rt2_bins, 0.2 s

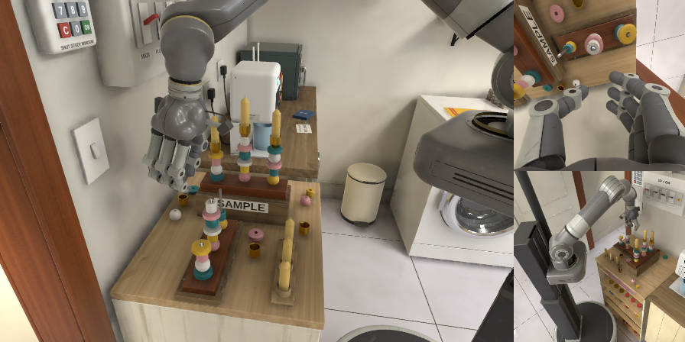R 504 451 225, 13 8 -99, -39 92 2, 33, tips 0 -31 176, 30 25 178, 0 25 178, -30 25 178. Base. Camera -44 728 564, 65 -59 -48, -66 -75 2

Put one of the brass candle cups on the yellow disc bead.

0 163 109 130 139 118 149 205 128 132 127 128 127 128 128 127 128 128 126 128 128 128 128
